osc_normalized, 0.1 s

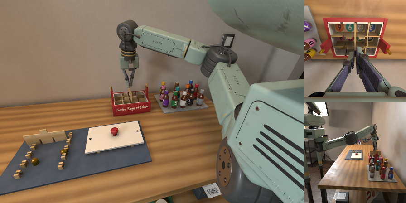R 800 155 144, 20 0 -98, -1 100 0, 3. Base. Camera 131 222 418, 83 -24 -50, -26 -97 3

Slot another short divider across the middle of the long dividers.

[0.000, 0.000, -0.012, 0.000, 0.000, 0.000, 1.00, 0.000, 0.000, 0.000]
